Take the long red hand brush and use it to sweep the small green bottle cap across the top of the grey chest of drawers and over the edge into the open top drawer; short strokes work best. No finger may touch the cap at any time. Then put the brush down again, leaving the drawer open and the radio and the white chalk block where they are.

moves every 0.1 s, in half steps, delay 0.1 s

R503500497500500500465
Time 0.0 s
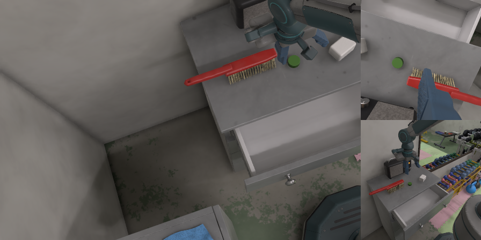C570 R526750367500600501405500470090e579636302

R496502500501494503500
R488506504503486508500
R479510504506478511500
R472510504509472515500
R468510504508468516500
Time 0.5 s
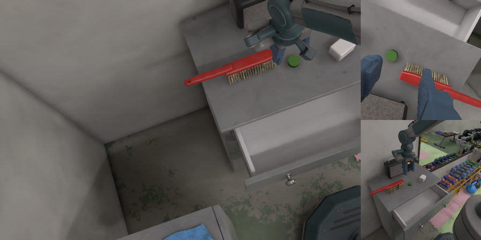C570 R521751368494600504409496458055e579636302

R466512503508468518500
R465514505508470516500
R464512503508470516500
R464512503508468516500
R468512504508468516500
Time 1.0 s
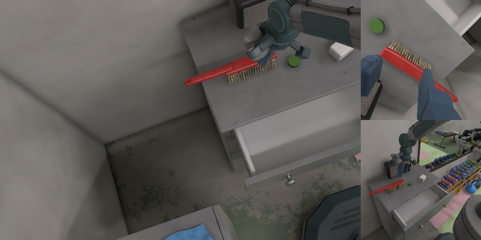C570 R511754369478597507427488432055e578637303

R468512504508468518500
R469512502508468518500
R469514502508470516500
R469514502508470516500
R469514502508468518500
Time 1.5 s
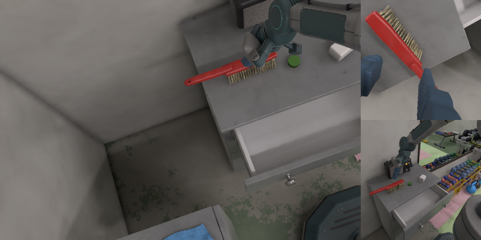C570 R501757370462592505453485413055e576640307

R470516500506468518500
R470516500508468516500
R470516500508468516500
R472516499508470516500
R472520499508470516500
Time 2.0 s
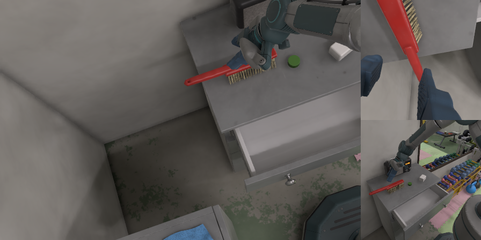C570 R492762371448585498484487402055e573646313

R473520497508468518500
R475522498508468518500
R477522499508470516500
R479526498508470516500
R484526496507472516500
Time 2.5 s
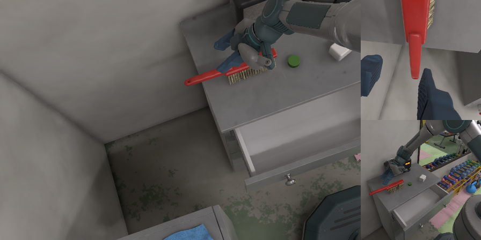C570 R483767371438577487515495401055e570655320

R491524496505476513500
R495514496505484509500
R502506496
hold
hold
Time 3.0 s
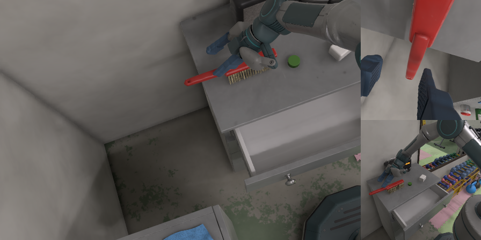C570 R481771370435573480530500405055e568662325

R503502499
hold
hold
R505502498
hold
hold
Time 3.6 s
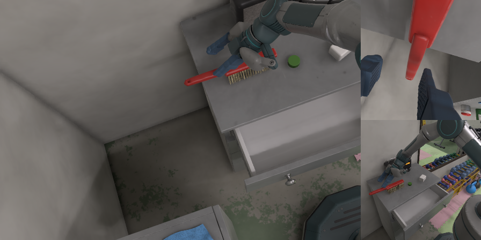C570 R481772370435573480530500405055e568662325

R503502497
R498508495
R490516494500498500500
R478528491
R470538490
R468540489
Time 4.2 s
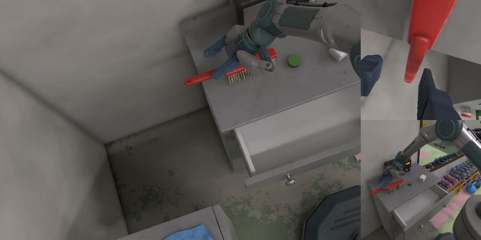C570 R478775369435573479531500405055e565665325

R472534490
R479526493
R486518497
R494510498
hold
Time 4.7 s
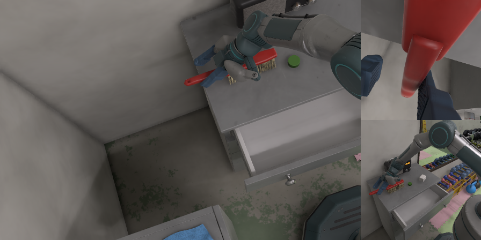C570 R470784367435573479531500405055e560672326

R505500498
R505500498500500500460
R505502498500500500460
R503502499499500502460
hold
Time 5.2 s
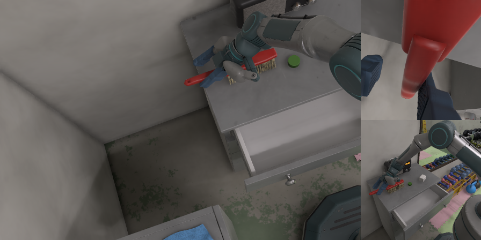C570 R470784367435573479531500405055e559673326

R503500497500500500461
R503500497
hold
hold
hold
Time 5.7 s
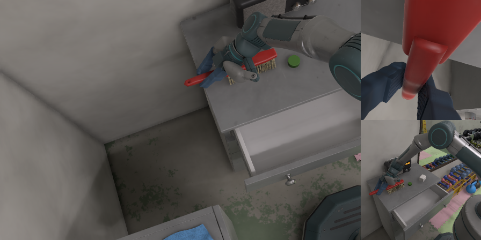C570 R469784367435573479530500405022e559673326

hold
R505498498
hold
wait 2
R509488499
R516474504
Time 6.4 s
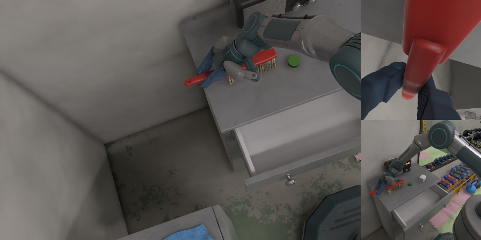C570 R470784367435573479530500405022e559673326

R533462514
R555460523
R578472537
R588490543
R588504543
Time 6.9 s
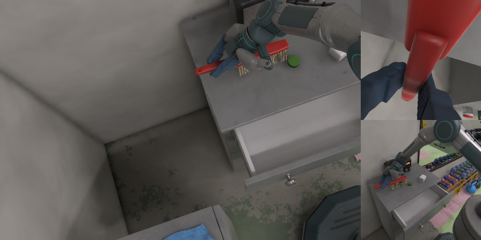C570 R481775373434572479530500405022e567666328

R578508537
R558506526
R537504515
R517502505
hold
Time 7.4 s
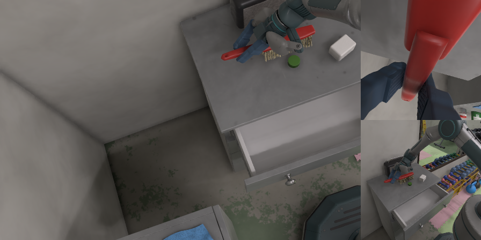C570 R498777382434572479530500405022e576667333

hold
hold
R505512498502500494500
R508524497506500492500
R509530489506500492500
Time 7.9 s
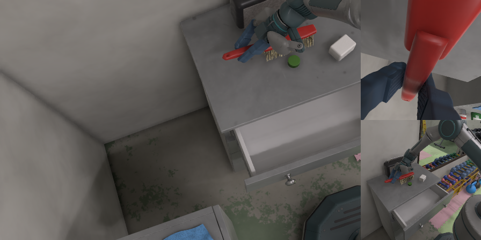C570 R499779382436574480530500405022e576667333

R511528479504502491500
R515518465
R518504456
R521498448
R523500445501498498500
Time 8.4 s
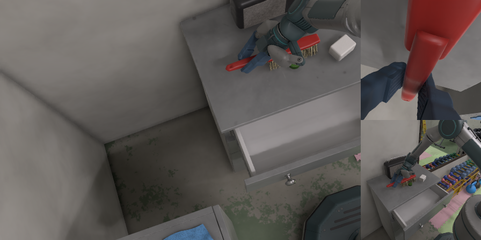C570 R501783375438577482529501404022e575664331

R521500444
R521500444
R522500442
R521500444
R521502444
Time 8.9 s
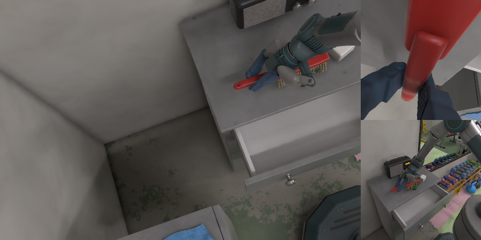C570 R506783360438577482530502405022e576656325

R521502444
R523502445
R522500446
R516500455
R514500467
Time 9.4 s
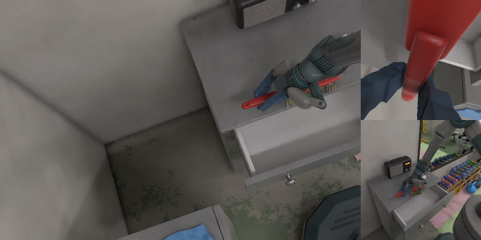C570 R511783345438577482530502405022e577650320

R509502482
hold
hold
hold
hold
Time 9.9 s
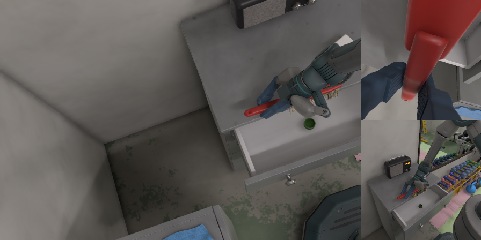C570 R512783341439577481530501405022e577649319

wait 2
R496492505
R486482512
R467472521
R449470533
R432476545
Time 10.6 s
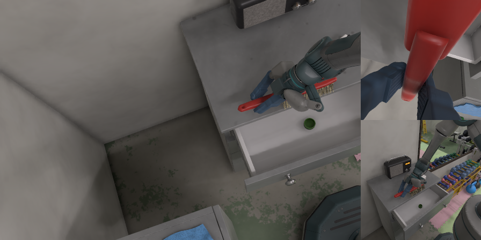C570 R506779345439577481530501405022e576648317

R420488551
R417496554
R417498554
R418500553
R423506550
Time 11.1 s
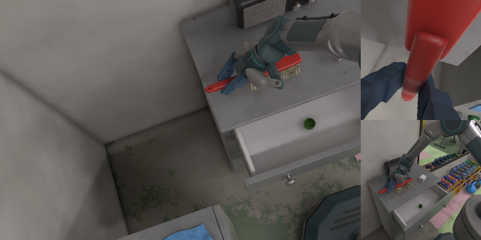C570 R483776360439577481531500405022e567656320

R440522540
R460534529
R481534514
R497528503
R504516500
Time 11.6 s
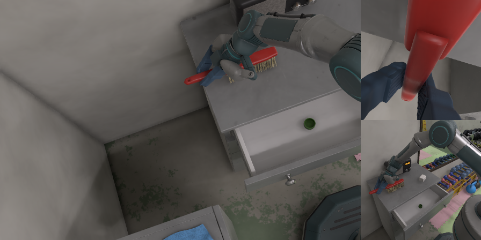C570 R470783368439577481530501405022e559670325

R505506498
R505502498501500498500
hold
R505502498500500500540
R505502498500500500540
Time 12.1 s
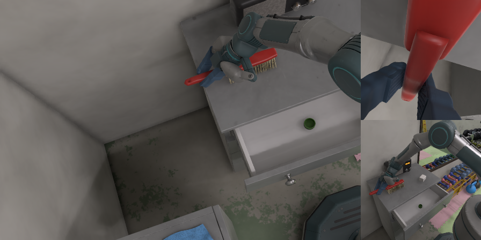C570 R470784368439577482530501405022e559672325

R503502497500500500540
R503500497500500500540
R503500497500500500534
hold
hold
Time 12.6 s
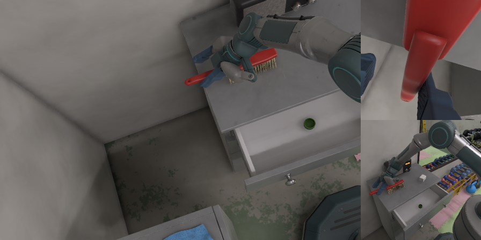C570 R470784368439577482530501405071e559672325

hold
R505500498
R513492495
R520482493
R530464495
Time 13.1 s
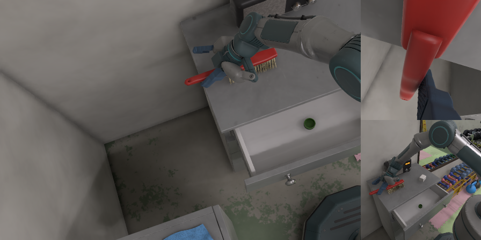C570 R471783368439577482530501405090e559671325

R539446495
R546430498
R549426496
R547430496
R542438498
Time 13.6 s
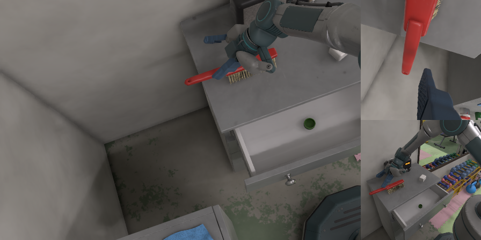C570 R482766367438577483530502404090e567657321

R531456498
R520474499
R509490499
R505498498
hold
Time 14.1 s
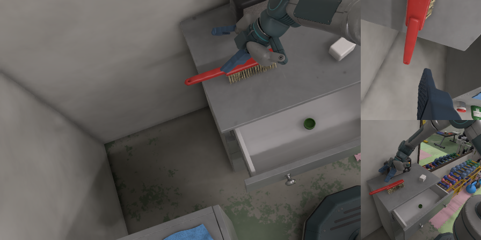C570 R487758367439577482530501405090e573650317

hold
hold
hold
hold
hold
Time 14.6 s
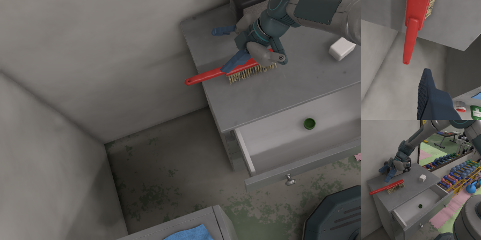C570 R487758367439577482530501405090e573650317

hold
hold
hold
hold
hold
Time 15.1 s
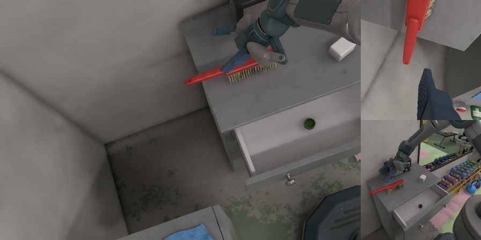C570 R487758367439577482530501405090e573650317

done
